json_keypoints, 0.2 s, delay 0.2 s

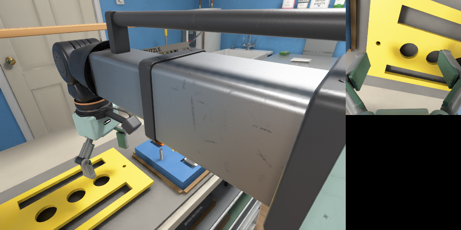R 708 19 99, 0 -1 -100, -32 95 -1, 96. Camera 355 143 387, 64 -61 -46, -71 -71 -4
{"arm": {"points": [707.5, 20.0, 219.2, 726.3, -35.7, 99.6, 689.0, 74.1, 98.8]}}

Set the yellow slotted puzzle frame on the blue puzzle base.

{"arm": {"points": [729.7, 89.9, 202.3, 731.9, 31.6, 82.5, 726.8, 147.5, 82.2]}}
